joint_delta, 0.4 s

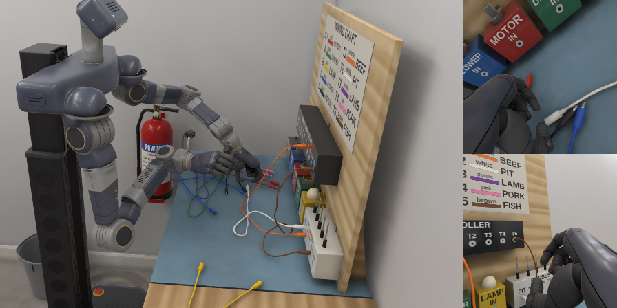R joints 23 16 -82 111 102 85 -73, 486 -71 193, 93 3 -37, 29 -67 68, 11, tips 18 28 107, 18 65 108, 6 44 74, -10 40 66, -22 39 59. L joints 46 73 -99 100 38 -67 67, 533 163 23, 0 0 -100, -100 -3 0, 9, tips 18 -30 106, 18 -65 108, 7 -43 74, -10 -40 66, -21 -39 60. Torso joints 560. Base. Camera 469 -1267 786, 0 91 -41, 100 3 7

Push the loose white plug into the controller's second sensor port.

R499501502501502501499499t500500500i500500500m500500500r500500500l500500499 L491474471478461523520501t500501500i500500500m500500500r500500500l500500500 T499 B500500500
